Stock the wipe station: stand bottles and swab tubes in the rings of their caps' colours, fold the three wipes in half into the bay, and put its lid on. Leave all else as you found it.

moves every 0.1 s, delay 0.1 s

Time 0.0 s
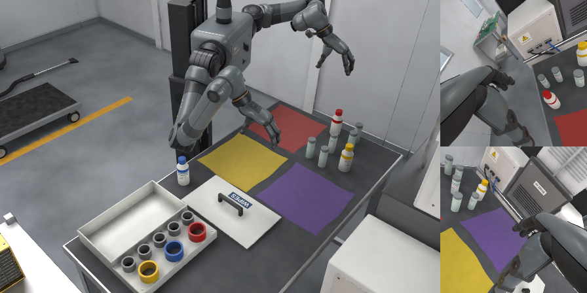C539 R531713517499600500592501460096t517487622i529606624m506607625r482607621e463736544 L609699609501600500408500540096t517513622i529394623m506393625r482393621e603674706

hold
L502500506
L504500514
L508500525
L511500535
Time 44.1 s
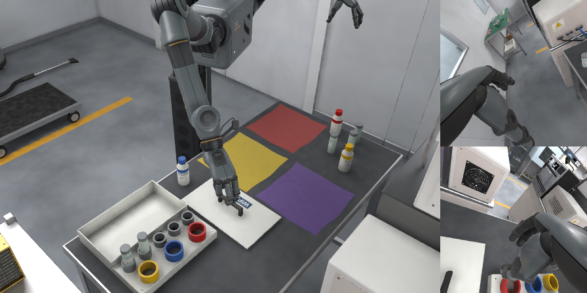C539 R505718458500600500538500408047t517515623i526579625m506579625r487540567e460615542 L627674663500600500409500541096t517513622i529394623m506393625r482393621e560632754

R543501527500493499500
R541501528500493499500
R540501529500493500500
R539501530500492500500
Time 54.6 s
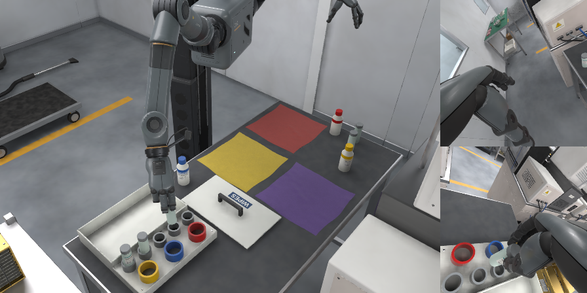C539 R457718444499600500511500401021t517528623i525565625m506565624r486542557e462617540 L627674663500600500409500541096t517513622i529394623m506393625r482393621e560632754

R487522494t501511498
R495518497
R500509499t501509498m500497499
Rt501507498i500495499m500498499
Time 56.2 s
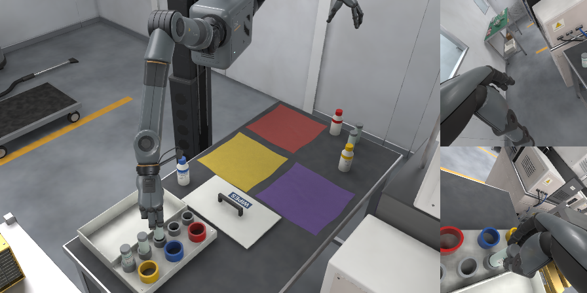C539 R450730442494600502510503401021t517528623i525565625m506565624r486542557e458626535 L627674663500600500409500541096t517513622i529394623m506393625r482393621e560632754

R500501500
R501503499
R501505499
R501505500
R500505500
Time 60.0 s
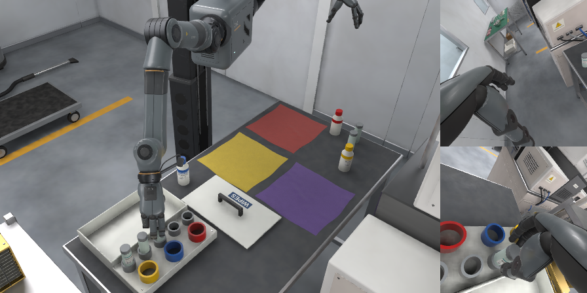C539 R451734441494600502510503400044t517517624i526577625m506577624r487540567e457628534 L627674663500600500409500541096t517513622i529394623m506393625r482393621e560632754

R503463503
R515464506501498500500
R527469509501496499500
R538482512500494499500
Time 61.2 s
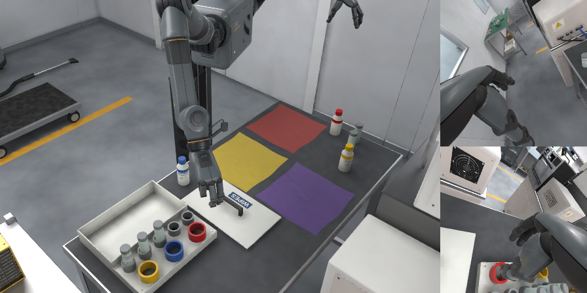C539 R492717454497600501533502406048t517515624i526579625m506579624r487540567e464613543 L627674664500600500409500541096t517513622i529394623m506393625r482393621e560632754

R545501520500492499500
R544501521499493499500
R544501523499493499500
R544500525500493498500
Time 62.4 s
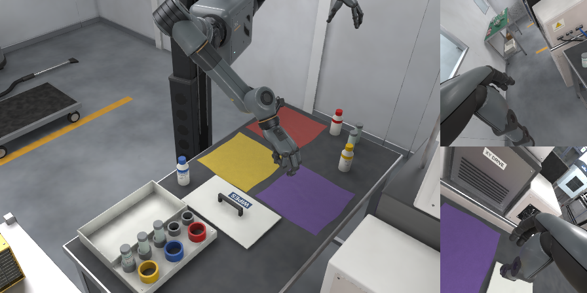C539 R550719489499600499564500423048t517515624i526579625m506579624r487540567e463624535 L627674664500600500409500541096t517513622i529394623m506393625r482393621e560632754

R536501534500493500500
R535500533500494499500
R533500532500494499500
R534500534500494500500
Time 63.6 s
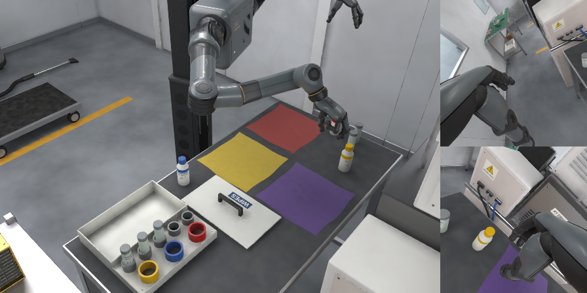C539 R594721533498600500584501446048t517515624i526579625m506579624r487540567e486680522 L627674663500600500409500541096t517513622i529394623m506393625r482393621e560632754

R535501536500494500500e540511509
R535501535500493500500e539508511
R535502535500493499500e539507514
R533506534500493499500
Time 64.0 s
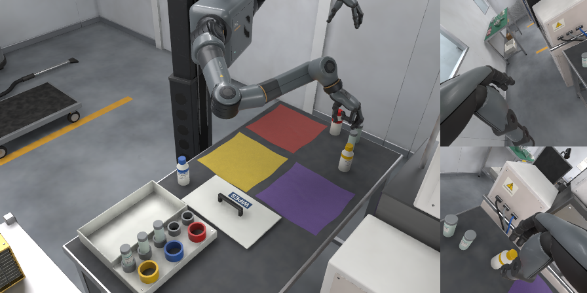C539 R612721550498600499590502456048t517515624i526579625m506579624r487540567e509686528 L627674664500600500409500541096t517513622i529394623m506393625r482393621e560632754

R530512530500493500500
R522521522501495500500
R514528514
R506527506
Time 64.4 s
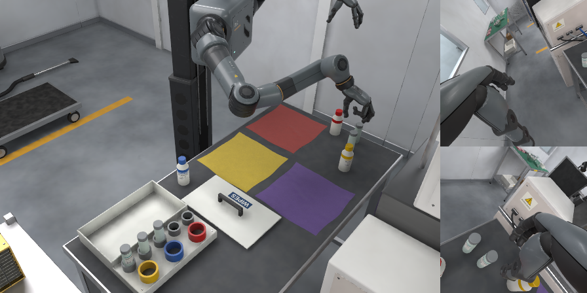C539 R622727561497600499593502463048t517515624i526579625m506579624r487540567e518689533 L627674664500600500409500541096t517513622i529394623m506393625r482393621e560631754

R501520501500500499500
R500510500
R500503500
R500500500
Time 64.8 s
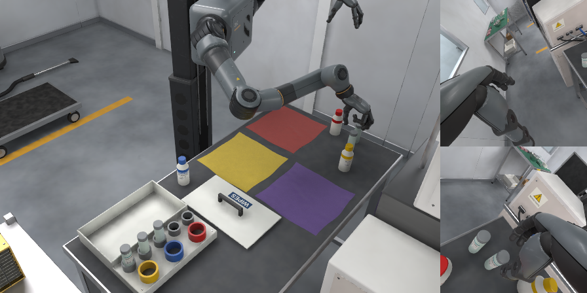C539 R624735563498600500593502464048t517515624i526579625m506579624r487540567e518693535 L627674663500600500409500541096t517513622i529394623m506393625r482393621e560631754

hold
hold
R500503499
R500507499
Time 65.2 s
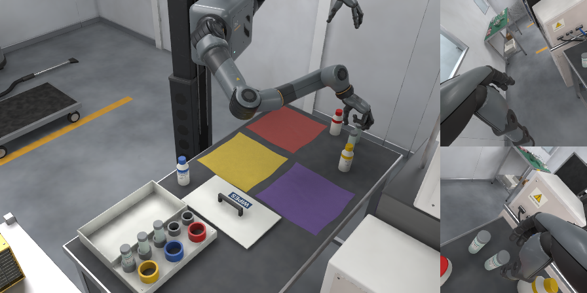C539 R624735563498600500593501463048t517515624i526579625m506579624r487540567e518693535 L627674664500600500409500541096t517513622i529394623m506393625r482393621e560631754

R500510499
R500512500
R500513500
R500512500
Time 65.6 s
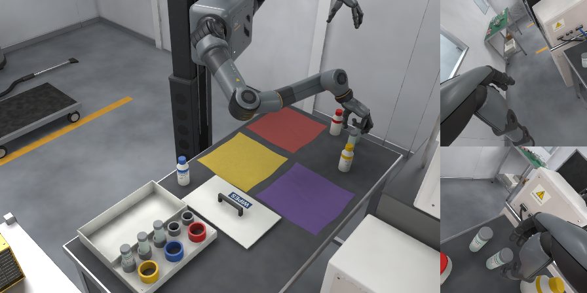C539 R624740562498600500593502463048t517515624i526579625m506579624r487540567e518694536 L627674664500600500409500541096t517513622i529394623m506393625r482393621e560631754

R500512500
R500512500
R500510500e500501500
R500507500
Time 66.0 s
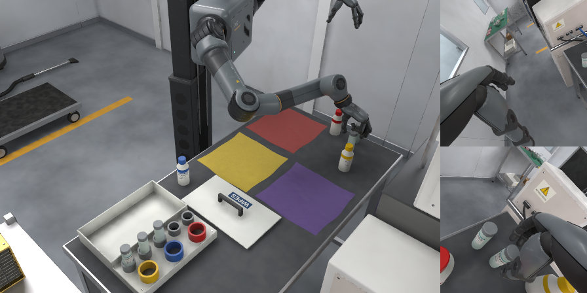C539 R624745562498600500593502464048t517515624i526579625m506579624r487540567e517696537 L627674664500600500409500541096t517513622i529394623m506393625r482393621e560631754

hold
R499501500
Rt500504500i500497500m500497500
R500500500t500509500i499492500m500492500
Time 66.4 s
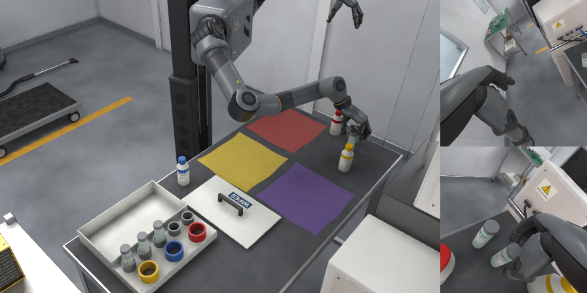C539 R624747562498600500593501463048t517515624i526579625m506579624r487540567e517696537 L627674664500600500409500541096t517513622i529394623m506393625r482393621e560632754

Rt500513500i499488500m500488500
Rt500511500i499488500m500488500
Rt500504500i499494500m500495500
Rt500503499i500498499m500498499r500500499
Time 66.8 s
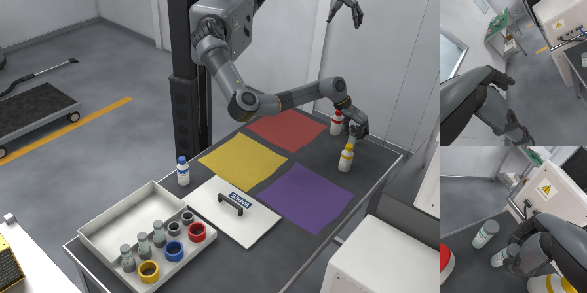C539 R624747562498600500593501463023t517527624i525567625m506566625r487540567e517696537 L627674664500600500409500541096t517513622i529394623m506393625r482393621e560632754

Rt501508498i500497499m500498499r500500497
Rt501511497i500496499m500496499
Ri500495499m500496499r500500497
Rt501510497i499493498m500495498r500500497
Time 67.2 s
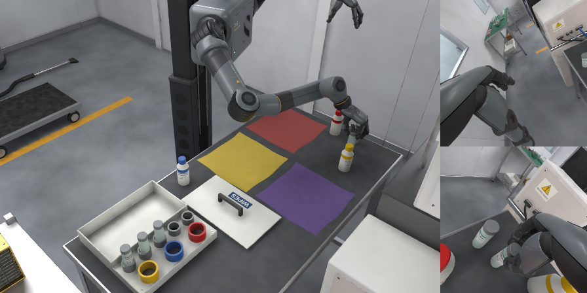C539 R624747562498600500593501463021t517529623i525567625m506566624r487540564e517696537 L627674664500600500409500541096t517513622i529394623m506393625r482393621e560632754

Rr500500497
Rm500495498r500500497
Rr500500497
hold
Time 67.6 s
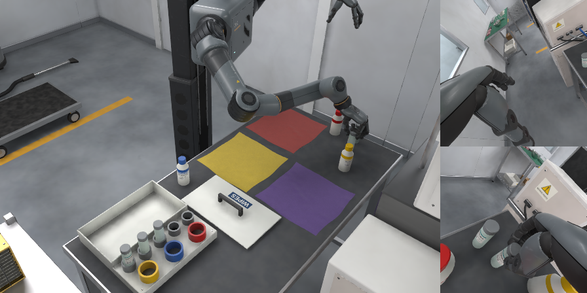C539 R624747562498600500593501463020t517529623i525566624m506566624r487540559e517696537 L627674664500600500409500541096t517513622i529394623m506393625r482393621e560632754

Rr500501498
R500498500
R500490500
R500480500t500510498r500501499
R499470500
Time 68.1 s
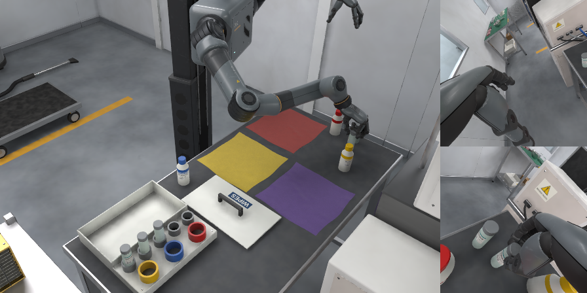C539 R624745562498600500593501464020t517529623i525566624m506566624r487541558e518696537 L627674663500600500409500541096t517513622i529394623m506393625r482393621e560632754

R499461500
R499455499
R497453498e504480492
R491455493e498479489
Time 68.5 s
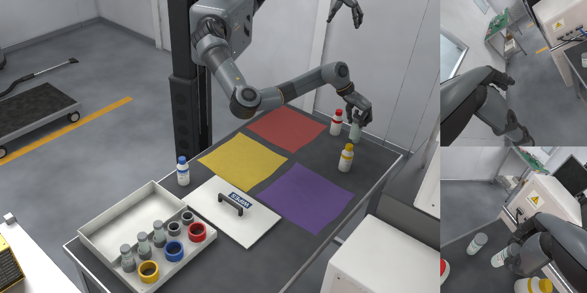C539 R624730562499600500593501463020t516529623i525566624m506566624r487542557e519691534 L627674664500600500409500541096t517513622i529394623m506393625r482393621e560632754

R483460484
R474474476500504500500
R468486470500509500500
R465495467500510500500
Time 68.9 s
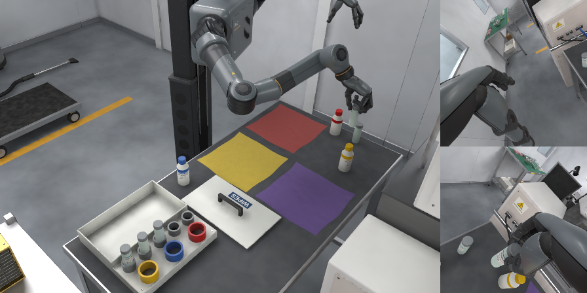C539 R617713556499600499592501461020t516529623i525566624m506566624r487542557e514684529 L627674664500600500409500541096t517513622i529394623m506393625r482393621e560632754

R464499466500508500500
R464501466500507501500e459489488
R464501467500507501500e459485490
R464501466500507500500t502510498r500501500e458484493
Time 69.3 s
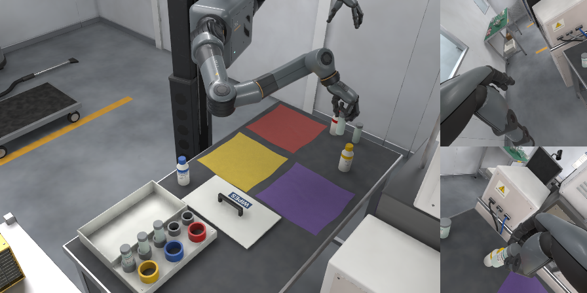C539 R602712541499600500586501450020t516529623i525566624m506566624r487542557e497681523 L627674663500600500409500541096t517513622i529394623m506393625r482393621e560632754

R464501466500507500500e459483496
R464501466500507500500e458477498
R464501467500507500500
R465501467500508500500
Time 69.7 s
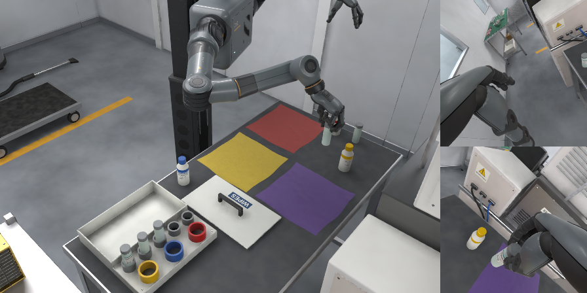C539 R584713525499600500580501440020t517529623i525566624m506565624r486543557e473670521 L627674663500600500409500541096t517513622i529394623m506393625r482393621e560632754

R466501467500508501500
R470501471500506501500
R475500477500505500500
R477500480500505500500e482469510
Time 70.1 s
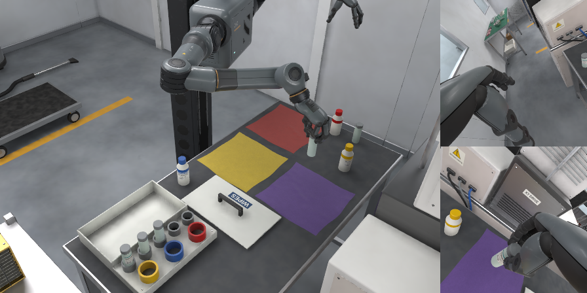C539 R572713513499600500574501433020t517529623i525566624m506565624r486543557e463658523 L627674663500600500409500541096t517513622i529394623m506393625r482393621e560632754

R474501477499505500500e477499509
R468502470499506501500
R462501464500508501500
R461501464500509500500
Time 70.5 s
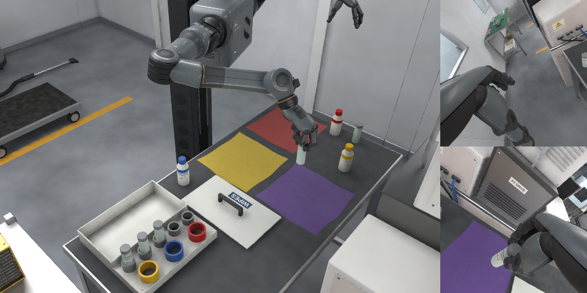C539 R559713501499600500567501426020t517529623i525566624m506565624r486543557e450661528 L627674664500600500409500541096t517513622i529394623m506393625r482393621e560632754

R460501467500509500500
R460501469499509500500e478518515
R461501471499509500500
R461502471500509501500
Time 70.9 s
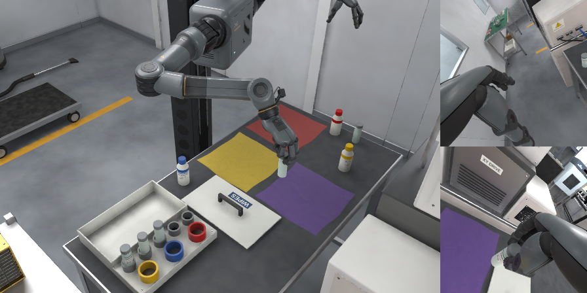C539 R544713488500600500558500419020t517529623i525566624m506565624r486543557e442669533 L627674663500600500409500541096t517513622i529394623m506393625r482393621e560632754

R459502471500509501500
R458502473500508500500
R458502475500507500500e484507515
R458502477500507501500e486505514
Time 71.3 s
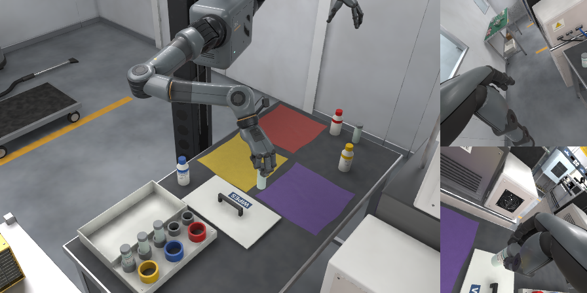C539 R526714476500600500548500412020t517529623i525566624m506565624r486543557e434675540 L627674663500600500409500541096t517513622i529394623m506393625r482393621e560632754

R457502478499508501500e487505514
R455502479499508501500e487505515
R454503482500508501500e488506515
R454503484500508500500e489504514
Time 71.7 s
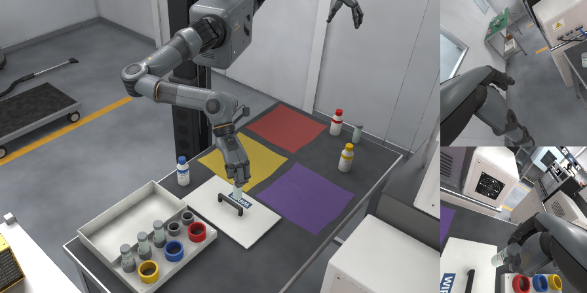C539 R508715466499600500538500407020t517529623i525566624m506565624r486543557e428677546 L627674664500600500409500541096t517513622i529394623m506393625r482393621e560632754

R453503485500508500500
R453502487500508501500
R452502488500509501500e495514513
R453503488500509501500e497517513
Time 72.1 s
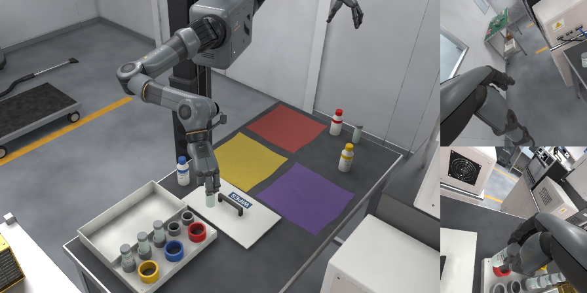C539 R487716460499600500526500404020t517529623i525566624m506565624r486543557e424679553 L627674664500600500409500541096t517513622i529394623m506393625r482393621e560632754

R455504488500510501500
R457506488500511501500
R465513491500508500500
R474521493
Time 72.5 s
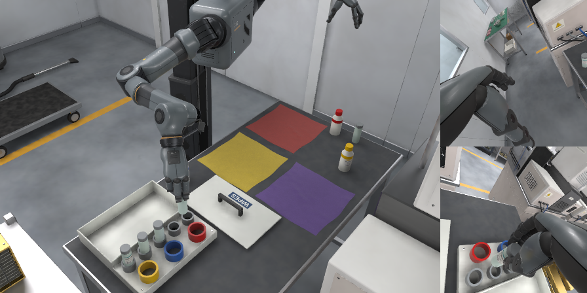C539 R466718454498600500510501401020t517529623i525566624m506565624r486543557e422684558 L627674663500600500409500541096t517513622i529394623m506393625r482393621e560632754

R485523496
R493519498
R498512500
hold
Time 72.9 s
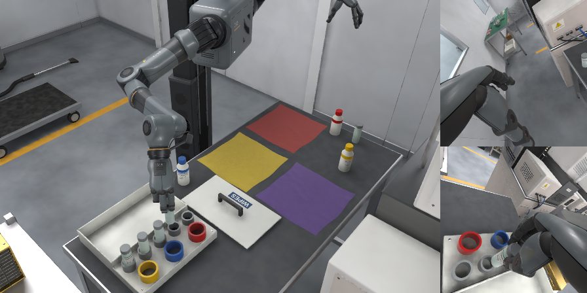C539 R460727452499600500509501400020t517529623i525566624m506565624r486543557e422687559 L627674663500600500409500541096t517513622i529394623m506393625r482393621e560632754

hold
hold
R502501500
R503504501501500500500
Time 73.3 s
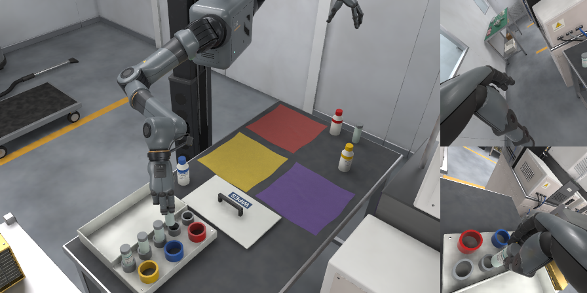C539 R460728453499600500509500400020t517529623i525566624m506565624r486543557e422687559 L627674664500600500409500541096t517513622i529394623m506393625r482393621e560632754

R504506501
R505507502501500499500
R504505502
R503503501
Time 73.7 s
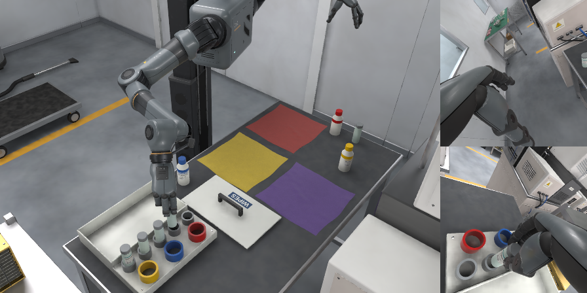C539 R462730453499600502509502400020t517529623i525566624m506565624r486543557e423688559 L627674663500600500409500541096t517513622i529394623m506393625r482393621e560632754

R502502500
hold
hold
hold
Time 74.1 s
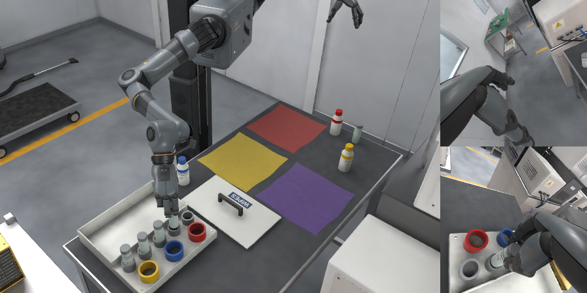C539 R462731453499600502509502400020t517529623i525566624m506565624r486543557e423689559 L627674663500600500409500541096t517513622i529394623m506393625r482393621e560632754

R500501501
R500503501
R500505500
R500506500
R499506500
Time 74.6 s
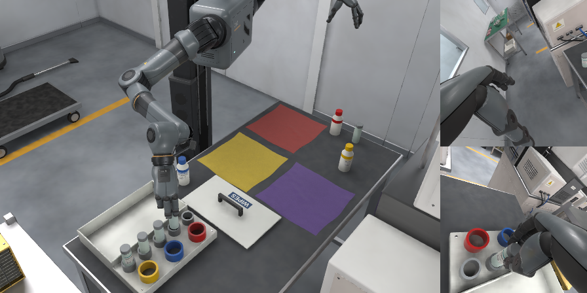C539 R462733454499600502509502400020t517529623i525566624m506565624r486543557e423689559 L627674663500600500409500541096t517513622i529394623m506393625r482393621e560632754

R499505500
R500505500e499498500
R500505500
R500505500
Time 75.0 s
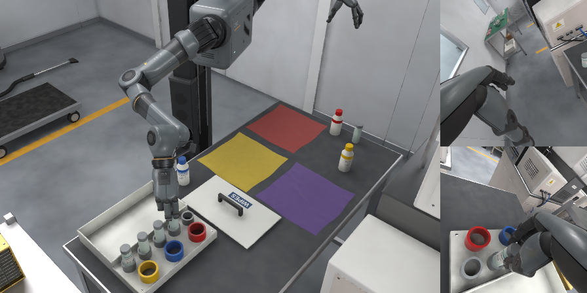C539 R462735453499600502509502400020t517529623i525566624m506565624r486543557e423689559 L627674663500600500409500541096t517513622i529394623m506393625r482393621e560632754

R500506500
R500506500
R500505500
R500505501
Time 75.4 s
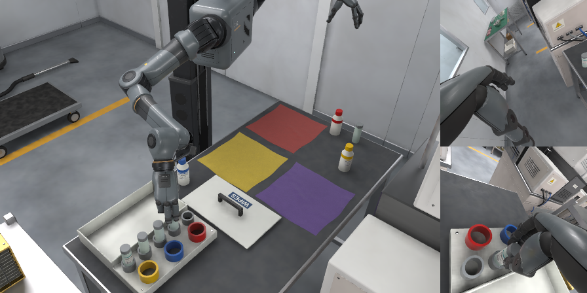C539 R462738453499600502509502400020t517529623i525566624m506565624r486543557e424690560 L627674663500600500409500541096t517513622i529394623m506393625r482393621e560632754

R500506501
R500505500
R500499500t501511497m500497500
hold
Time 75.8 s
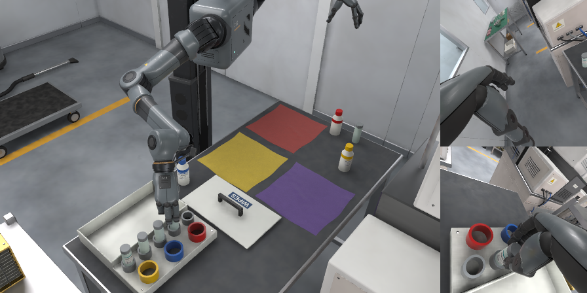C539 R462738454499600501509501400020t517529623i525566624m506565624r486543557e424691560 L627674664500600500409500541096t517513622i529394623m506393625r482393621e560632754

hold
hold
R500500501
hold
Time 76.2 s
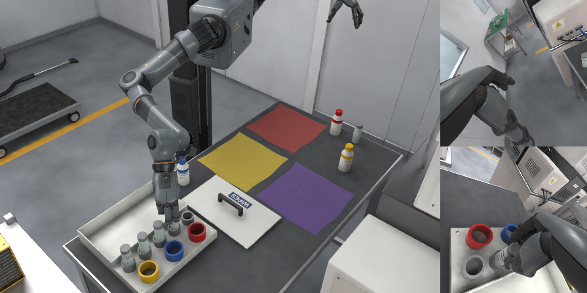C539 R462738453499600502509502400020t517529623i525566624m506566625r486543557e424690560 L627674663500600500409500541096t517513622i529394623m506393625r482393621e560632754

Rt501507498i500496499m500497499
Rt500502500i500499500m500499500
Rt500499500i500501500m500501500
Rt500499500i500502500m500502500
Rt500498500i500502500m500503500
Rt500498500i500502500m500503500
Rt500493500i501506500m500506500r500499502
Rt500491500i501508500m500508500r500498506
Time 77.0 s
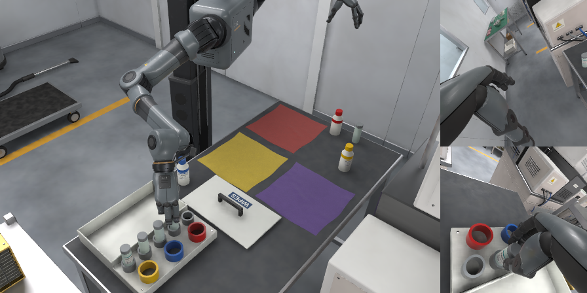C539 R462738454499600502509502400026t516526624i525569624m506569625r486543557e424691560 L627674663500600500409500541096t517513622i529394623m506393625r482393621e560632754

Rm500506500r500497507
Rr500499506
Rr500500504
hold
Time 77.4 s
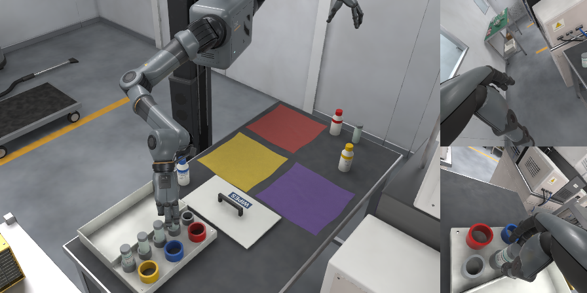C539 R462738454499600502509502400042t516518624i526576624m506576625r487540564e424691560 L627674664500600500409500541096t517513622i529394623m506393625r482393621e560632754

hold
hold
R500490500t500497500i500503500m500503500
R500479500
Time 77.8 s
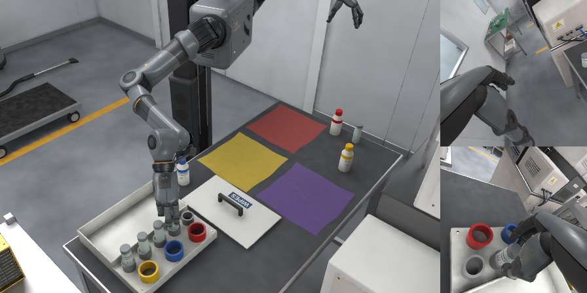C539 R462737453499600502509502400044t516517624i526577624m506577625r487541566e423690560 L627674663500600500409500541096t517513622i529394623m506393625r482393621e560632754

R500468501i500502500m500502500
R502462501r500500501
R513462503500498500500
R524469504500495500500
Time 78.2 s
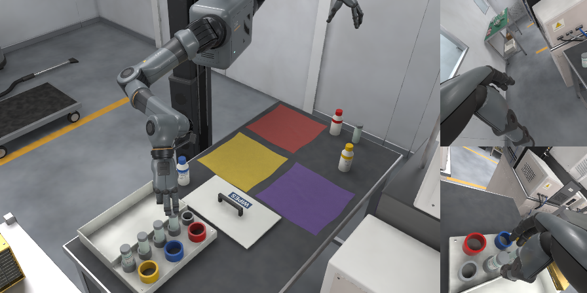C539 R463724454499600501509501400048t516515624i526579624m506579625r487541567e422687559 L627674664500600500409500541096t517513622i529394623m506393625r482393621e560632754

R537482506500491500500e504491488
R546493507500488500500
R549500508500488500500
R550501509500488499500
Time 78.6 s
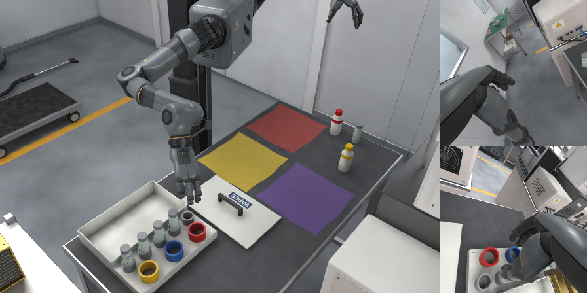C539 R480718457499600501523501403048t516515624i526579624m506579625r487541567e424683554 L627674664500600500409500541096t517513622i529394623m506393625r482393621e560632754

R550501509500488499500
R550500510500488499500
R549501512499489499500e511494485
R548501515499489499500e511494486
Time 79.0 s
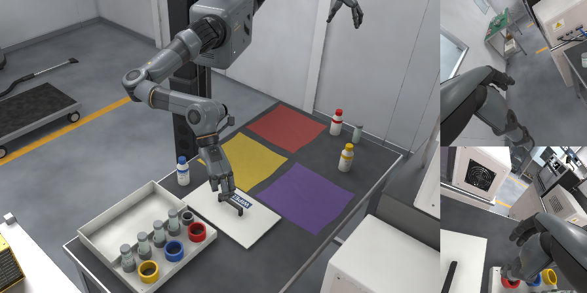C539 R501718461500600501540501408048t516515624i526579624m506579625r487541567e429683548 L627674663500600500409500541096t517513622i529394623m506393625r482393621e560632754

R547501518500490500500
R546500521500491500500
R545500524500491499500
R543501526500491499500
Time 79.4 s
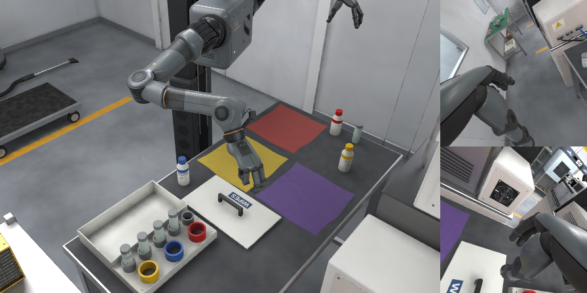C539 R524719470500600501554501416048t516515624i526579624m506579625r487541567e436681541 L627674663500600500409500541096t517513622i529394623m506393625r482393621e560632754

R542501527500491500500
R541500529500490500500e512492488
R540500531500490499500
R540501532500491499500
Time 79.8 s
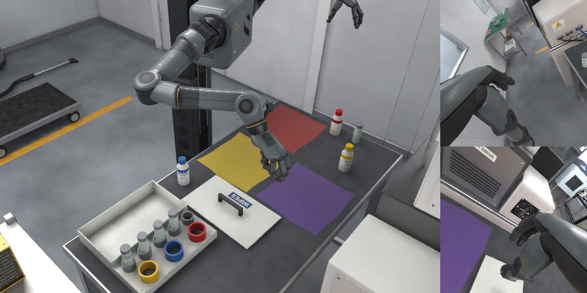C539 R540719481499600500564501424048t516515624i526579624m506579625r487541567e440679536 L627674663500600500409500541096t517513622i529394623m506393625r482393621e560632754

R539501533500492500500
R537500534500492500500
R536500535500492500500
R536501536500492499500
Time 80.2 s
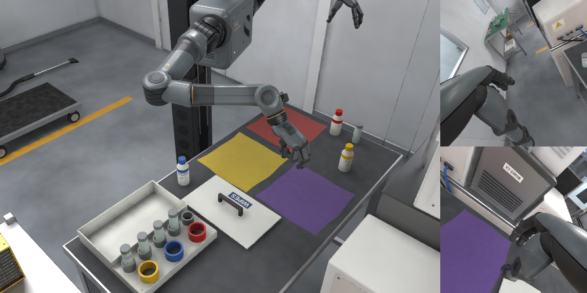C539 R558720497499600500574501433048t516515624i526579624m506579625r487541567e450675529 L627674663500600500409500541096t517513622i529394623m506393625r482393621e560632754

R536500537500493499500
R535501537501493500500
R535500536501493500500
R535501536501493500500
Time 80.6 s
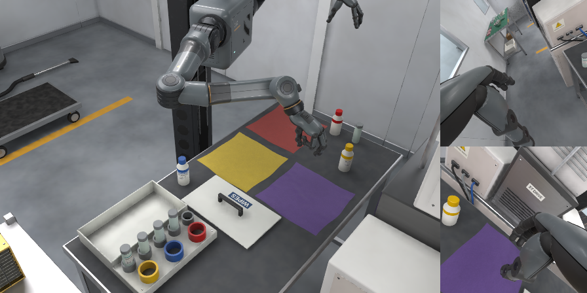C539 R571720511499600500580501440048t516515624i526579624m506579625r487541567e459675526 L627674664500600500409500541096t517513622i529394623m506393625r482393621e560632754

R535501536500493500500
R535500536500493499500
R535500536500493499500
R535501537500493500500
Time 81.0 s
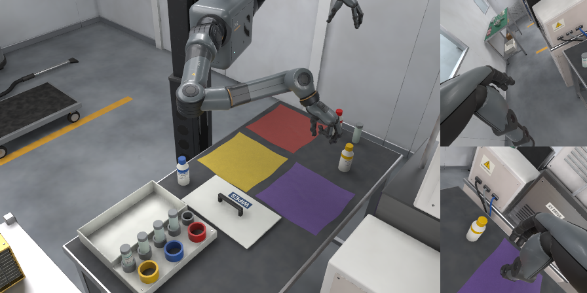C539 R586720527499600500586501449048t516515624i526579624m506579625r487541567e475682523 L627674663500600500409500541096t517513622i529394623m506393625r482393621e560632754

R535501537500493500500
R535501536501493500500
R535500537501493500500
R535500537500493500500
